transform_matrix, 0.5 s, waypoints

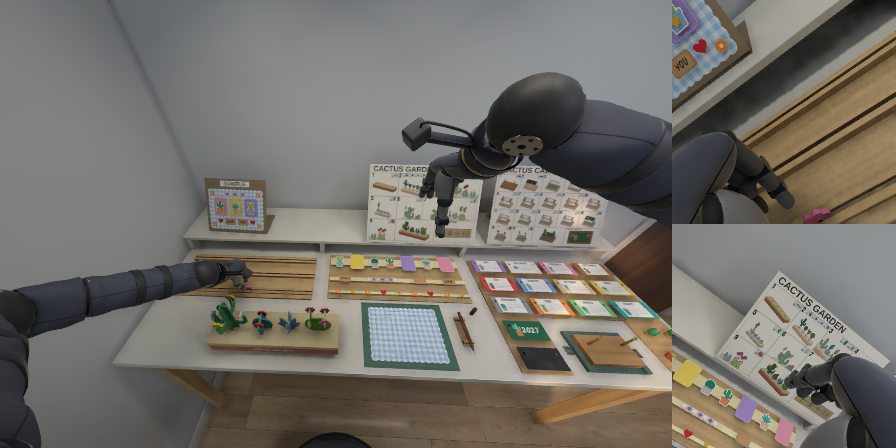R 487 -149 467, 0 0 -100, 100 0 0, 96, tips 15 -12 123, 21 106 124, 4 106 125, -13 107 122, -28 104 102. L 561 365 55, 0 -3 -100, -100 -10 1, 6, tips 15 -32 125, 16 -61 126, 7 -43 74, -10 -40 66, -22 -39 60. Base. Head 5 41. Camera 134 7 728, 75 6 -66, 8 -100 0
right matrix: 0.000 1.000 -0.001 0.487 1.000 0.000 0.000 -0.149 0.000 -0.001 -1.000 0.467; gripper: 0.096; thumb: 0.015 -0.012 0.123; index: 0.021 0.106 0.124; middle: 0.004 0.106 0.125; ring: -0.013 0.107 0.122; little: -0.028 0.104 0.102
left matrix: 0.098 -0.995 -0.002 0.561 -0.995 -0.098 -0.031 0.365 0.031 0.005 -1.000 0.055; gripper: 0.006; thumb: 0.015 -0.032 0.125; index: 0.016 -0.061 0.126; middle: 0.007 -0.043 0.074; ring: -0.010 -0.040 0.066; little: -0.022 -0.039 0.060
base: 0.000 0.000 0.000
head: 0.080 0.719

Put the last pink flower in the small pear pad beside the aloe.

right matrix: 0.000 1.000 0.000 0.487 1.000 0.000 0.000 -0.149 0.000 0.000 -1.000 0.467
left matrix: 0.098 -0.995 -0.001 0.561 -0.994 -0.098 -0.040 0.364 0.040 0.005 -0.999 0.029; little: -0.021 -0.039 0.060
base: 0.000 0.000 -0.001
head: 0.082 0.721
